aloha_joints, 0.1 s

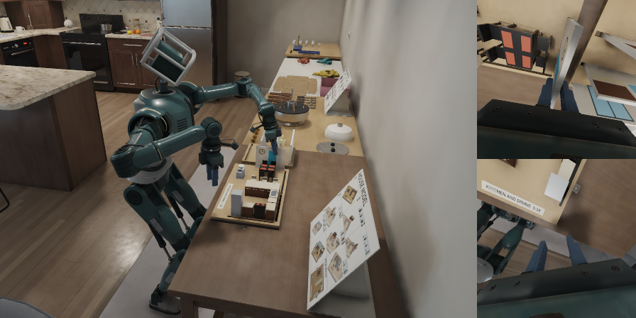R joints 109 81 -91 119 -78 104 3, 351 -358 188, 0 1 -100, 61 -79 -1, 39. L joints 101 25 -101 90 -93 78 66, 539 81 119, 25 0 -97, 0 100 0, 16. Torso joints 372. Base. Camera 673 -1444 855, -18 87 -46, 98 21 1
[1.762, 0.429, -1.760, 1.563, -1.626, 1.353, 1.149, 0.15, 1.897, 1.406, -1.581, 2.084, -1.360, 1.812, 0.048, 0.35, 0.372, 0.000, 0.000, 0.000]

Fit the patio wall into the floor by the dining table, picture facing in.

[1.762, 0.429, -1.760, 1.563, -1.626, 1.353, 1.149, 0.15, 1.897, 1.406, -1.581, 2.084, -1.360, 1.811, 0.048, 0.35, 0.372, 0.000, 0.000, 0.000]
